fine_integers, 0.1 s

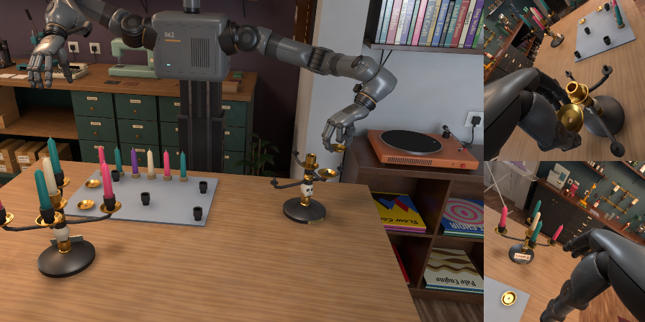R 522 -299 1254, 15 13 -98, 99 -8 14, 96, tips 17 -13 122, 29 106 123, 6 107 125, -18 107 121. L 488 539 1100, 1 -2 -100, -48 88 -2, 45, tips 16 -9 124, 26 -71 125, 6 -71 125, -13 -42 58. Camera 1568 350 1557, -89 -8 -44, -11 99 3
52233,-29889,125416,22774,21295,3139,9600,1686,-1270,12194,2906,10597,12349,560,10701,12461,-1797,10680,12108,48811,53937,110028,-7822,30338,-334,4522,1608,-940,12366,2572,-7106,12474,560,-7118,12453,-1344,-4181,5754

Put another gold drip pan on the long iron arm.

52239,-29885,125410,22775,21291,3129,9600,1682,-1267,12195,2905,10593,12350,560,10697,12462,-1797,10676,12109,47499,57540,107709,-7867,30339,-182,3045,1697,-1734,12348,2574,-6633,12384,560,-6767,12357,-1324,-4105,5827
